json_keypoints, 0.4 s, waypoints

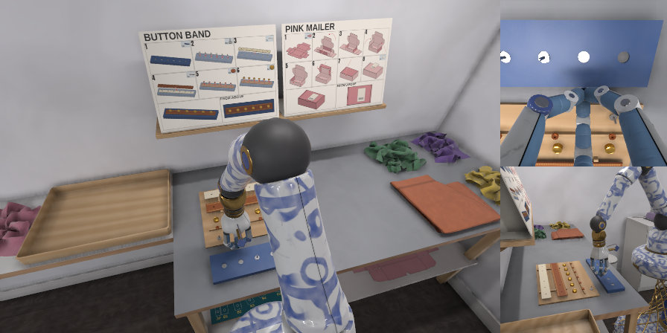R 439 62 61, -11 0 -99, 50 86 -6, 0, tips 0 -7 146, 7 4 146, -7 3 146. Base. Head -15 41. Camera 21 129 768, 73 -19 -66, -26 -97 0
{"arm": {"points": [452.0, 62.5, 180.1, 434.0, 53.3, 61.4, 444.1, 70.5, 60.2], "thumb": [0.0, -6.5, 146.1], "index": [7.1, 4.1, 146.3], "middle": [-6.8, 3.2, 146.3]}, "base": [0.0, 0.0, 0.000], "head": [-0.258, 0.722]}

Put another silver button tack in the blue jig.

{"arm": {"points": [424.6, 61.6, 178.3, 396.7, 52.7, 61.5, 406.7, 70.0, 59.5], "thumb": [0.0, 0.6, 142.0], "index": [-4.0, -2.0, 139.3], "middle": [4.7, -2.5, 139.0]}, "base": [0.2, 0.0, 0.000]}
